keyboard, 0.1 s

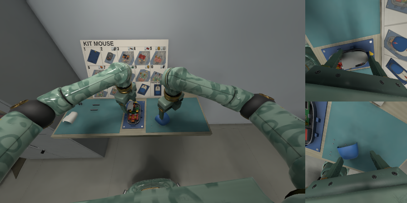R 79 430 282, 0 100 0, 80 -1 61, 82. L -125 445 338, 0 100 0, 41 0 91, 78. Base. Head -6 51. Camera 487, 0 77 63, 100 0 0

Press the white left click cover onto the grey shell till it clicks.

L> f3 x6
